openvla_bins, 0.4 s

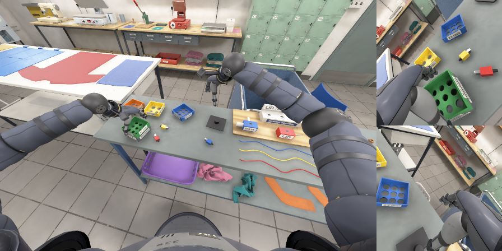R 114 -145 627, 1 66 75, -19 -73 65, 96, tips 15 -12 123, 21 106 124, 4 106 125, -13 107 122, -28 104 102. L -261 -3 632, -4 68 73, -47 63 -61, 96, tips 16 17 120, 21 -111 121, 4 -112 122, -12 -112 119, -28 -108 100. Camera 1388, 0 -66 -75

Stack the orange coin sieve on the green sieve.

128 128 128 128 128 128 255 128 128 128 128 128 128 128 128 128 128 128 128 128 128 128 128 120 120 128 128 128 255 128 128 128 128 128 128 128 128 128 128 128 128 128 128 128
